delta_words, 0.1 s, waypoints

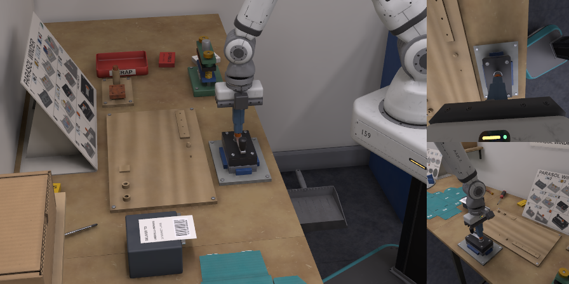R 65 935 1513, 0 100 0, 99 0 13, 0. Base. Camera 1020, 0 54 84, 100 0 0

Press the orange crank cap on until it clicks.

R right 1 down 12 near 1 tipaway 0 open 1 B500500500
